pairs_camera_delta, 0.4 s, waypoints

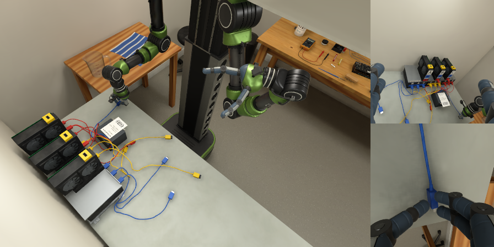R -383 -128 1299, -35 32 88, -77 -63 -8, 8, tips 0 -12 144, 12 12 145, -12 13 145. L 96 -97 686, -93 36 3, -35 -92 17, 126, tips 0 75 145, 12 -74 147, -12 -74 147. Base. Camera 1934, 7 -55 -83

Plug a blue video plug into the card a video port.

R: position x=+0 y=+9 z=+12 rotation rx=+2.0 ry=-3.8 rz=+2.8 grip=+10 thumb thumb_x=+0 thumb_y=-5 thumb_z=+2 index index_x=+0 index_y=+5 index_z=+2 middle middle_x=+0 middle_y=+4 middle_z=+2 | L: position x=+0 y=+0 z=+0 | base forward=+0 left=+0 turn_left=+0.0
